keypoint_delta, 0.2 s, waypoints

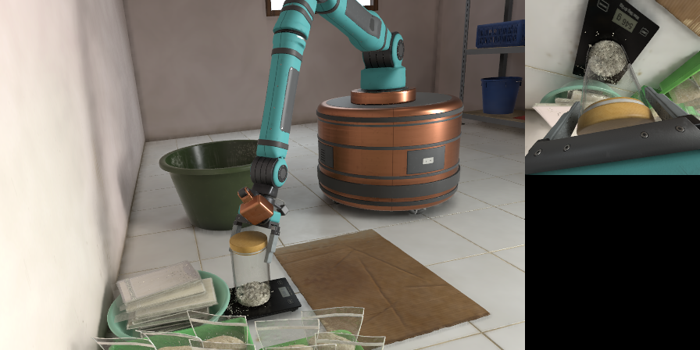R -69 491 937, -29 87 -39, 80 -1 -60, 110. Camera 648, -2 28 96, 100 7 0

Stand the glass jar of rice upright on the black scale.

R507480509496499502503499497
